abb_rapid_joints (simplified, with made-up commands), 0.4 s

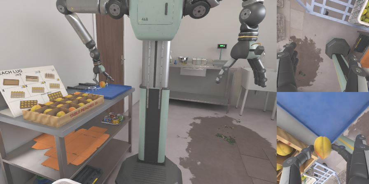R joints -26 98 -95 123 24 -15 -48, -95 -428 137, -13 15 -98, -59 79 19, 41, tips 0 -30 145, 23 88 141, 0 28 146, -23 89 140. L joints -44 131 17 120 -47 9 -125, 431 365 303, 0 0 -100, 0 -100 0, 126, tips 0 76 145, 23 -74 147, 0 -74 147, -23 -74 147. Torso joints 936. Base. Camera 1098 89 421, -95 -17 -27, -18 98 2
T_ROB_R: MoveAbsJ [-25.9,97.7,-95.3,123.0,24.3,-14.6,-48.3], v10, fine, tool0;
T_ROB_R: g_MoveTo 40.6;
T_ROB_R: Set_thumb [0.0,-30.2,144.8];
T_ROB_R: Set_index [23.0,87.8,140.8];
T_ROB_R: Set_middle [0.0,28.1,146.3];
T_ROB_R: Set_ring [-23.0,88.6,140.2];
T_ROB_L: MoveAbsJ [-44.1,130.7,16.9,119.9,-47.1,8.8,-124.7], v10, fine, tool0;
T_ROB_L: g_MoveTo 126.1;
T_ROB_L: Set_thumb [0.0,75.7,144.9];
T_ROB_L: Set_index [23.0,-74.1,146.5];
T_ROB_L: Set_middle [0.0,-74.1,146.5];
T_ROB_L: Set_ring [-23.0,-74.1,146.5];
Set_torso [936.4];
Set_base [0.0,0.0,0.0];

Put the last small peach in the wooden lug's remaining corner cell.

T_ROB_R: MoveAbsJ [-18.3,103.4,-82.7,126.1,5.1,-13.4,-34.0], v300, fine, tool0;
T_ROB_R: g_MoveTo 25.8;
T_ROB_R: Set_thumb [0.0,-17.8,141.8];
T_ROB_R: Set_index [23.0,90.0,140.0];
T_ROB_R: Set_middle [0.0,9.0,141.1];
T_ROB_R: Set_ring [-23.0,88.7,140.2];
T_ROB_L: MoveAbsJ [-44.0,130.6,16.9,120.1,-47.1,8.7,-124.7], v10, fine, tool0;
Set_base [0.1,0.0,0.0];
